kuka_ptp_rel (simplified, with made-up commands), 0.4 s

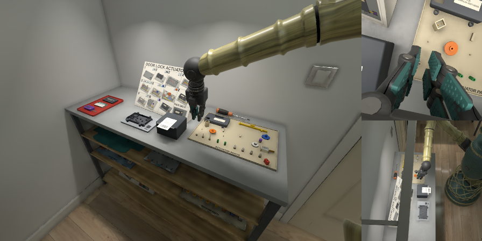R joints 145 31 37 111 -66 -65 94, 720 -202 121, 21 -16 -97, -63 -77 -1, 16. Torso joints 483. Base. Camera 137 -16 491, 82 -14 -55, -17 -98 0

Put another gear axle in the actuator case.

PTP_REL {A1 -0.03, A2 2.66, A3 -3.51, A4 4.68, A5 -4.78, A6 3.63, A7 2.27}
SET_base({forward 0.1, left 0.0, turn_left 0.05})
